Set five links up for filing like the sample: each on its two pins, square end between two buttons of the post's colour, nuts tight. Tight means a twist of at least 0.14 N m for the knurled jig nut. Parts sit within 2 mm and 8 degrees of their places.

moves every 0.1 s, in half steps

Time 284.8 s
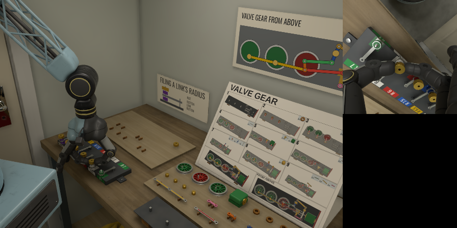C527 R441648451500600500400500505012t500481657i530596676m500516659r470595676e367491433

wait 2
Rt500509495i500499500m500486493
Rt500502499i500499500m500496499
Rt500499500i500501500m500499500
Ri500501500m500500499
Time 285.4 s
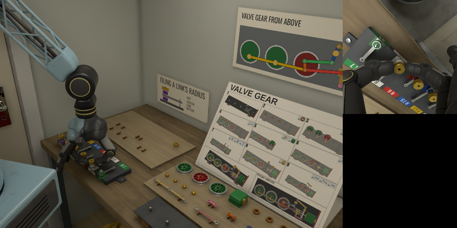C527 R441648451500600500400500505015t500479658i530596676m500517660r470595676e367491433

Rt500499500m500500499
Rm500501500
Rt500496500m500503500
Rt500494500i500512494m500506500r500512494
Rt500494500i500520488m500506500r500520489
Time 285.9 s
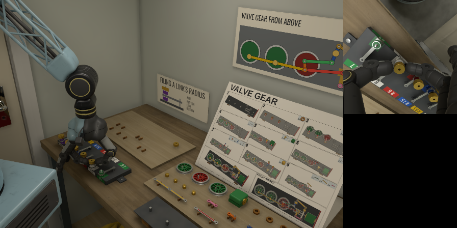C527 R441648451500600500400500506022t500476658i530599675m500521659r470598675e367491433

Rt500498500i500519487r500520488
Ri500514489m500501500r500516489
Ri500511491r500511491
Rm500500501r500507494
